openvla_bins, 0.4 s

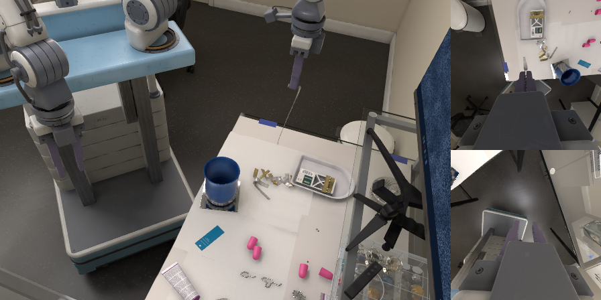R -315 36 735, -10 71 69, -81 34 -47, 28. L 167 -163 871, -3 66 75, -35 69 -63, 2. Camera 808, 3 -67 -75

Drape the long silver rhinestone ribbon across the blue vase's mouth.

128 128 128 128 128 128 88 101 170 90 128 128 128 1
